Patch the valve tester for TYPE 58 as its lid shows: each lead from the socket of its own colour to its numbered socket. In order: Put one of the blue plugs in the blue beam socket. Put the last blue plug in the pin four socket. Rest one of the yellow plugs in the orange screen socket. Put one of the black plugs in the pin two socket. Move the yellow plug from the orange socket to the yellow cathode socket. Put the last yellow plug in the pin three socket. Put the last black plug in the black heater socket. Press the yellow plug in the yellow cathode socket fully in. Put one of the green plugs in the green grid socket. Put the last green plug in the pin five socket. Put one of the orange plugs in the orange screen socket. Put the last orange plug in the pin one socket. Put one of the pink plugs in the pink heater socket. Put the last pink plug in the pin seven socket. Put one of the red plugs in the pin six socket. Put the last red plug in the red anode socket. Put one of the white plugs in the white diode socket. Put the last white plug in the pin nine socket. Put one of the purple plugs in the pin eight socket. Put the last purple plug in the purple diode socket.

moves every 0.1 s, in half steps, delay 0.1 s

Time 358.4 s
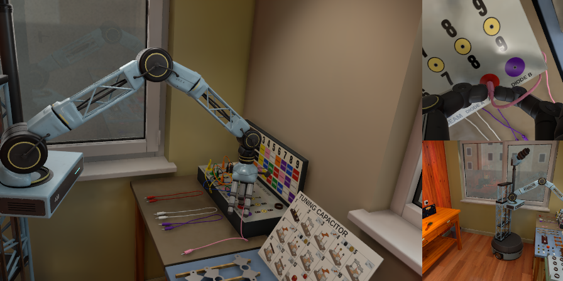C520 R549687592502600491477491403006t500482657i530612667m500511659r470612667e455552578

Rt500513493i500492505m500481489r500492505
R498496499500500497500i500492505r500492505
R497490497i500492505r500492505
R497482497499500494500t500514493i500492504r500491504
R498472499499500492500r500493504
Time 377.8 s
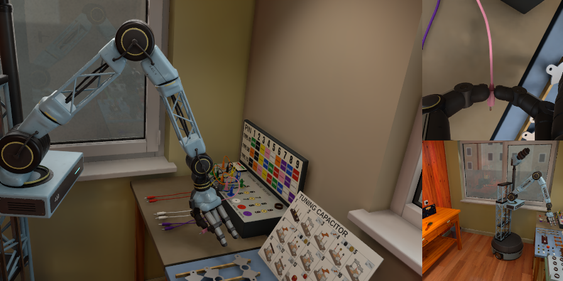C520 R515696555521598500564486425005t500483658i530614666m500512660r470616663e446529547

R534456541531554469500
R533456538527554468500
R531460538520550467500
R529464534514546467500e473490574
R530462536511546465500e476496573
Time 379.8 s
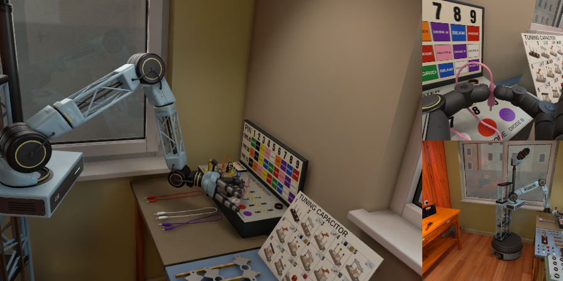C520 R549673591597503475475499403004t500484657i530617664m500512661r470615665e444561606

R498532499t500507496i500499501r500499500
R500520500m500490495
Rt500508496i500501499m500489495r500497502
R501502498t500508495m500488494r500495503
Rt500509495i500499500r500494504
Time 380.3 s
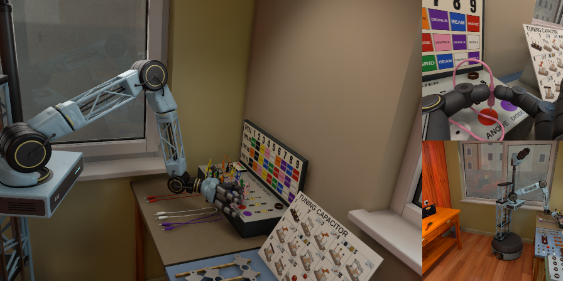C520 R549679591597503475475499403004t500484658i530614666m500512661r470611667e447567607

Rt500509494m500487493r500495503
hold
R497504503501500498500t500510494i500503498m500485492r500497502
R498512506t500510493r500497502
R498516506501500498500t500511493i500503498m500484491r500496502
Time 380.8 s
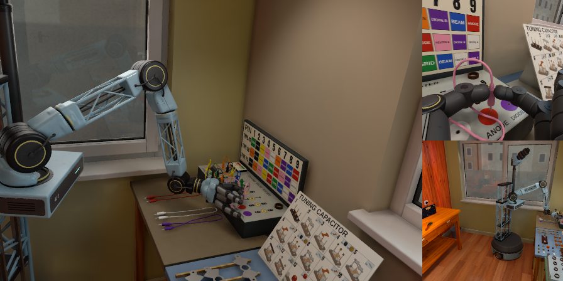C520 R548680592597502475475500403004t500484658i530610669m500511661r470605671e447569608

R500514503
R503512500t500512494i500499500m500481488r500496502
R507512498
R505510497t500512493i500499501m500479487r500497502
R501506498t500513492i500501499m500478486r500497502
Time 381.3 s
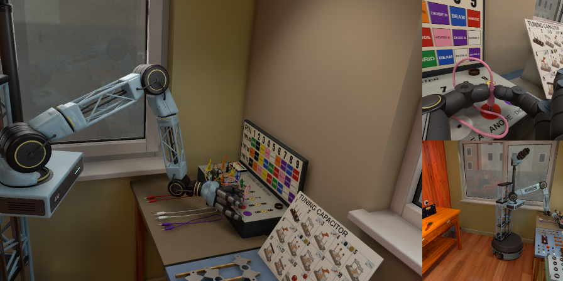C520 R549684592597502475475500403004t500484658i530606671m500511661r470600674e449572608

R497502500
hold
hold
R497502500
R496504502
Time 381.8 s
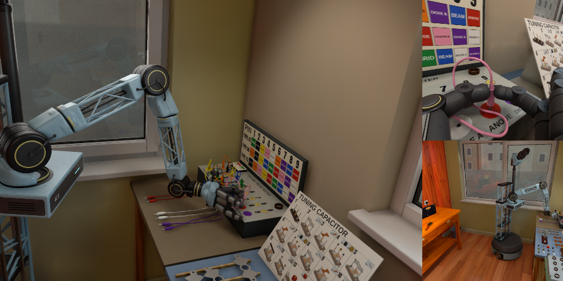C520 R549684592597502475475501403004t500484658i530604673m500511661r470598675e449572608

R496506502t500514491i500504497r500499500
R497508500e496506507
R500510500
R503508500m500478485r500498501
R504508498
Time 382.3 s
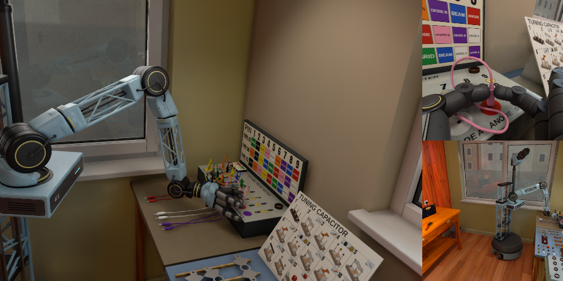C520 R549685592597502475475501403004t500484658i530602674m500511661r470596676e448573609

R504506498
R503506500
R500506500
hold
hold
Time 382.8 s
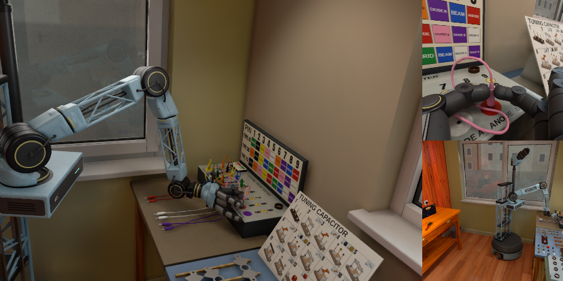C520 R549685592597502475475500403003t500484658i530601674m500511661r470596676e449574609

Rt500514492i500509494m500478486r500499500
Rt500509494m500485490r500505498
Rt500499498i500516489m500499496r500519489
R498504499t500492501i500521484m500509499r500517490
Rt500491501m500511499r500516489
Rt500491501i500510492m500511501r500513490
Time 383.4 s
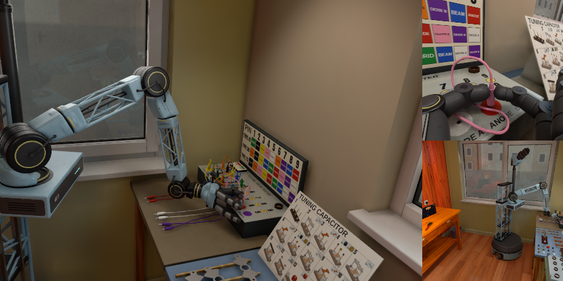C520 R549686592597502475475500403010t500481658i530618663m500514659r470612667e449574609

Rt500494500i500504496m500505501r500511491
Rt500496499
R500500500
R500500500500496503500
R500500500501492506500
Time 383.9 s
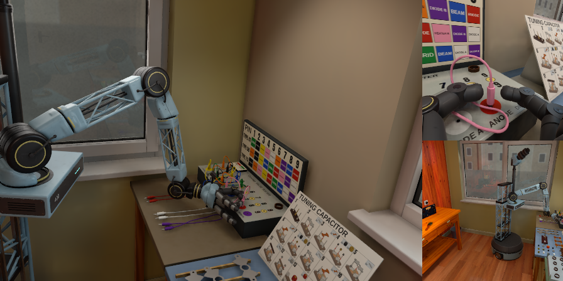C520 R549686592597502475475500403025t500474658i530624657m500522660r470624657e449574609

R501498498501484511500t500501500
R501498498502476517500
R500496497502470523500
R498496499500466526500t500501500
R500496497498466527500t500501501
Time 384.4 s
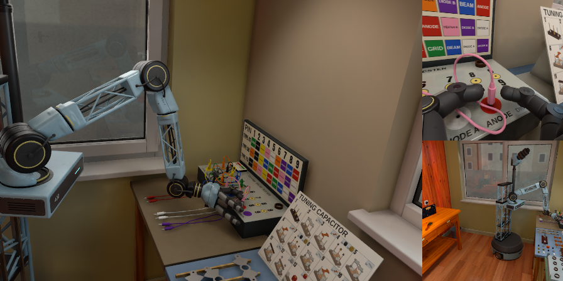C520 R549686592599516494494499400024t500475657i530625657m500522660r470624657e449563600

R501498498497466532500
R501498498495466535500t500501500e498430431
R503498497491466539500t500501500
R501498498489470545500
R503496497486474548500e483432423
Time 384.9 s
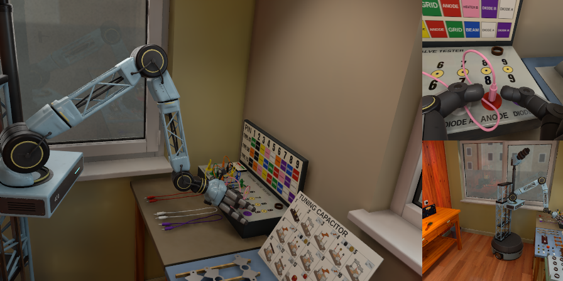C520 R550686593590540519522497402023t500475658i530625657m500522660r470624657e449549587

R501494498484484547500
R501496498483492546500e485456449
R504496498481500544500
R504496495483508543500
R503498500485514543500
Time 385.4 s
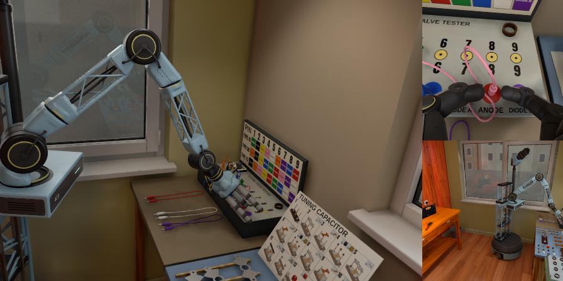C520 R550686592564574520534496406023t500476658i530625657m500522660r470624657e446537573

R503498500485522543500
R503498500487530544500
R500500503490538544500
R500504500493546543500
R502504501495548540500
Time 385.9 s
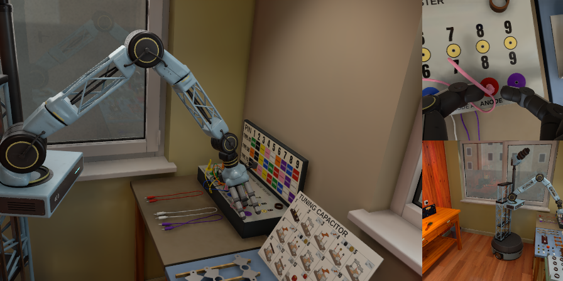C520 R550686591533594499514494401023t500476658i530625657m500522660r470624657e449539568

R500504503498548537500e540554505
R500504503500538528500
R500504500500528518500m500499500
R499502502500514510500t500504500m500496500
Rt500505500m500495500
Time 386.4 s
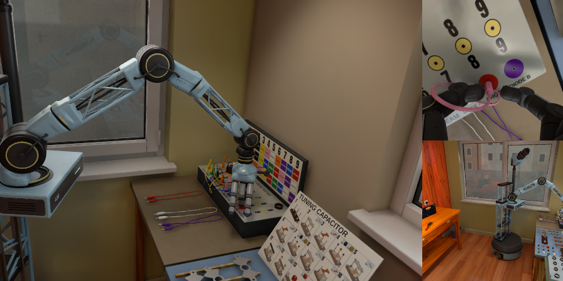C520 R549687591503600491477491403022t500476658i530625657m500522660r470624657e458551570

Rm500495500
R500500500t500499500m500495500
Rm500495500
Rm500495500
Rm500495500
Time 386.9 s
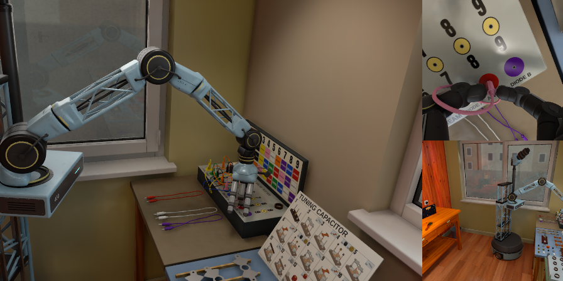C520 R549687591502600490477491403013t500478658i530625657m500515660r470624657e458551571

Rm500495500
Rm500498500
Rt500505498i500498502m500495497r500498502
Rt500511495i500494505m500488492r500493506
Rt500515492i500493506m500482487
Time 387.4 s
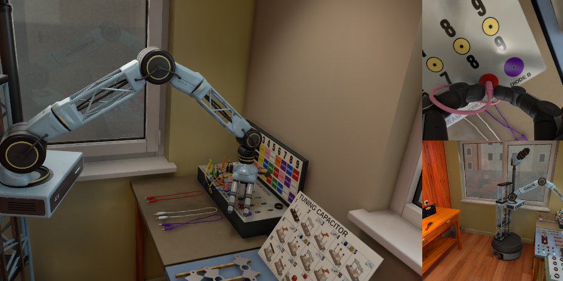C520 R549687591502600491477491403010t500477658i530624657m500510660r470624657e458551571

Rt500513493i500492506m500482488r500492506
Rt500513493i500492506m500481488r500492506
Rt500513494i500492506r500492506
Ri500492505r500492505
Ri500492505r500492505
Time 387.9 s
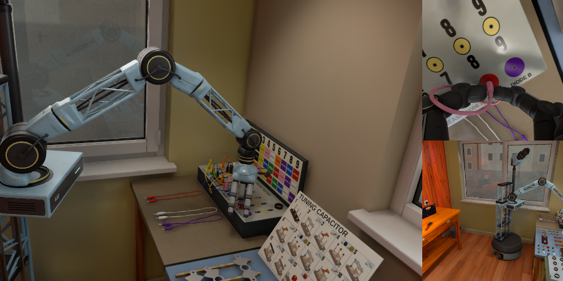C520 R549687591502600491477491403006t500480657i530612667m500510659r470612667e458551571

Ri500492505r500492505
Ri500492505r500492505
R498496499501502498500t500513493i500492505r500492505
R498492499i500492504r500494503
R498484499501500496500
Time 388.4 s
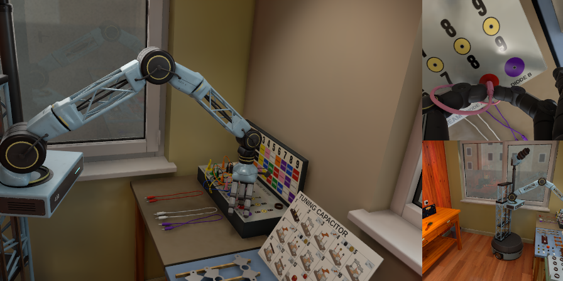C520 R549687591502600491476492403006t500480658i530600674m500510660r470600674e458550570

R498476499501500493500
R499466502i500497501r500498501
R502462507501502496500
R512462517500506497500
R518466528498512499500t500514493m500480487r500498500
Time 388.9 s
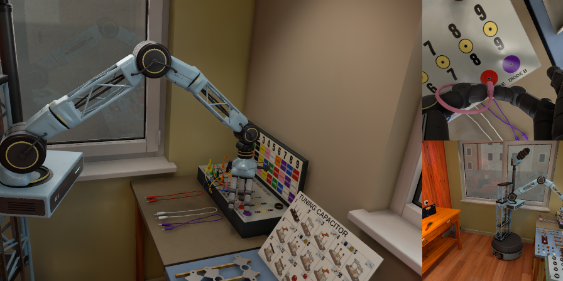C520 R549680592507599492475494403006t500481657i530594676m500510659r470596676e454545571

R528474544499518502500
R536486556499522502500
R538498560500522500500
R535510555498520499500
R528520541498516499500
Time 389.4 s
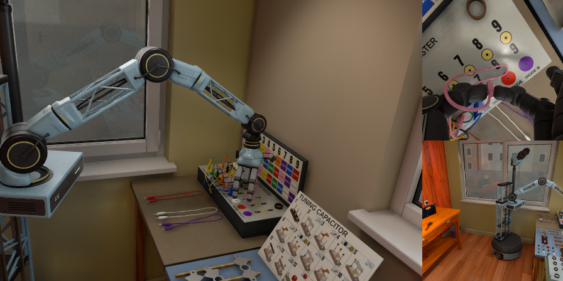C520 R556675604504599490460493408006t500481658i530594676m500510660r470594676e456553578

R520526529500512500500
R511528515
R505526504
R500520500
R500512500
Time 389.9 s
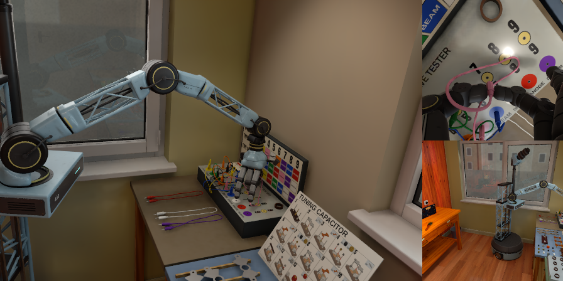C520 R561682610503599489452492412006t500481658i530594676m500510660r470594676e460564583

hold
hold
hold
R500502500501500498500
R500508503
R499510502501500498500
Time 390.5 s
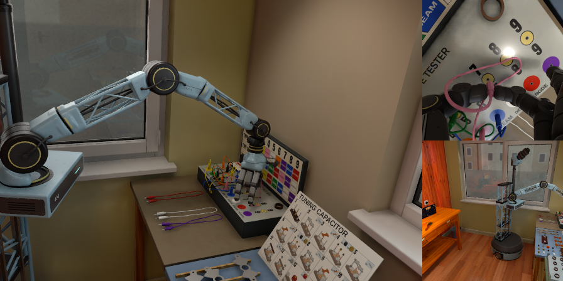C520 R561683610504599490452493412006t500481658i530594676m500510660r470594676e461564583

R499510502
R500508500
R500508500
hold
hold
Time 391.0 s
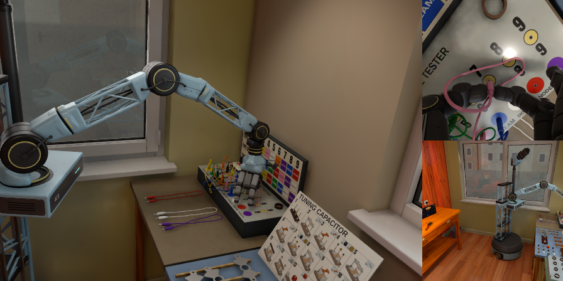C520 R561686611505599490452494412006t500481658i530594676m500510660r470594676e461565584

hold
R498508499
R498518499
R500524497
R500526497
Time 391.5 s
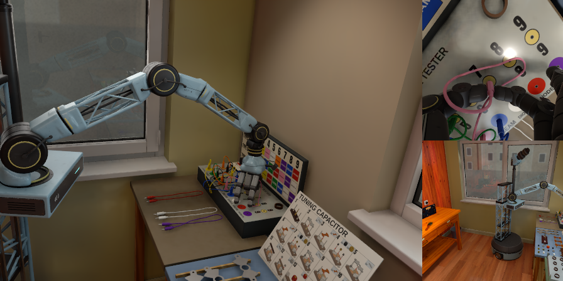C520 R561688611505599490452494412006t500481657i530594676m500510659r470594676e461566584

R497528497
R496532499
R497526500
R500526500
R500526497
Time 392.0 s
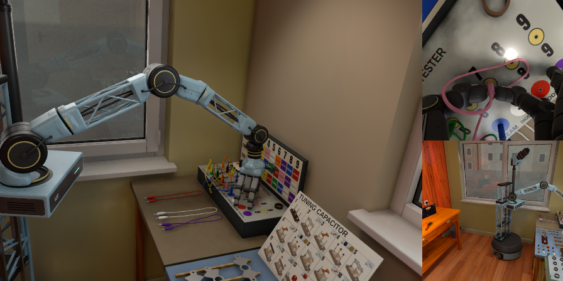C520 R561689611505599491452494412006t500481656i530594676m500511658r470595676e462566584

R498524496
R497524495
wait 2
R498512496t500511495i500503499m500481491r500502500
R498500496t500507498i500514493m500490496r500512495e502500494
R498492496t500499501i500523486m500504501r500523487e499494494
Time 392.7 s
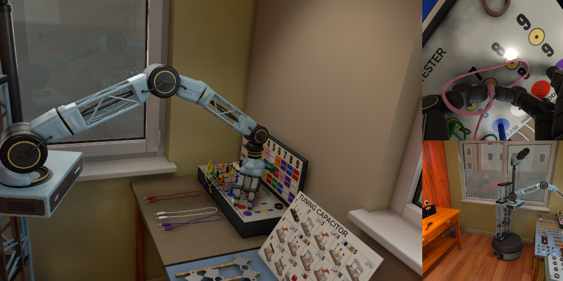C520 R561689611505599491452494412006t500482656i530595676m500511658r470595676e462566584

R494484498t500493501i500522486m500513501r500521487e495488496
R487470503t500488502i500516489m500518501r500514490e489476501
R480460509t500487502i500511492r500508493e480466502
R468458517t500492501i500506495m500507501r500505495e474458507
R457462524t500498500r500505496e468456510
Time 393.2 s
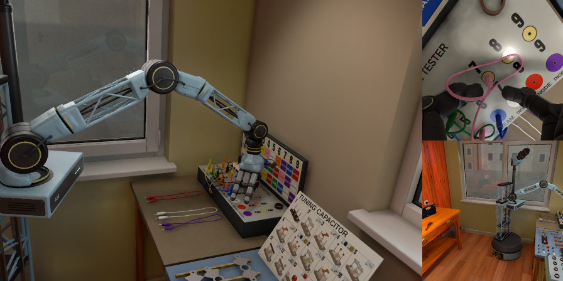C520 R559683612505599490452494412031t500472659i530622659m500526660r470619662e459562583

R454448527t500501499e464450509
R457440524e464450506
R469446516t500501499r500505496e469460503
R478462511499500502500e480474502
R488480505
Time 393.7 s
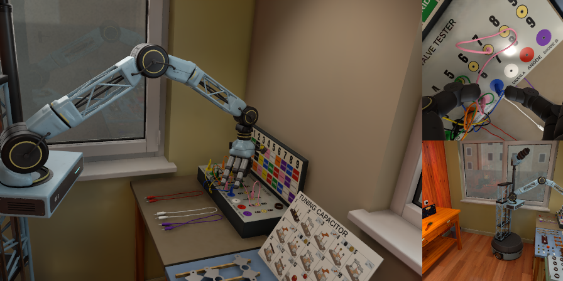C520 R548671617505599491452494412035t500470658i530623658m500528660r470622659e450549585

hold
hold
hold
R489502501500498500500
R475504502500494500500t500501500m500498499
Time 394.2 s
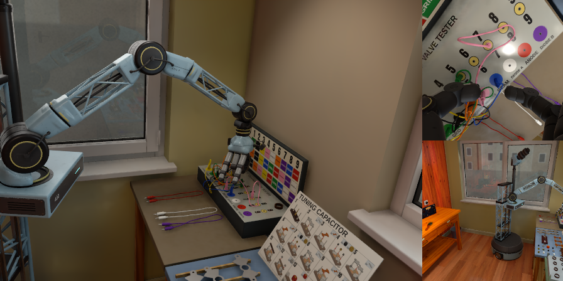C520 R547668618504599490452493412034t500470658i530623658m500528660r470625657e449547585

R452506504500488500500t500505500m500494499
R431508505500482503500m500495500
R408512507500478503500m500495500
R394518508499474504500t500503500m500497500
R386524509499472504500t500503500
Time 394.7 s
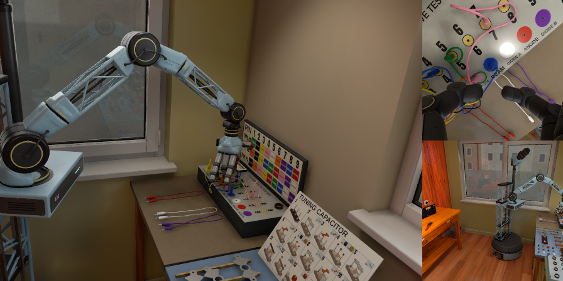C520 R530671620505599491466493406025t500474658i530623658m500522660r470625657e439536585

R386530509499470504500t500498500e460460492
R386536509501470506500t500501499i500499500m500495499r500497502
R387540508501470506500t500501500i500501499m500499500r500499500
R386542509499472504500t500502499m500498499
R386542509500472503500t500502500m500502501r500502498
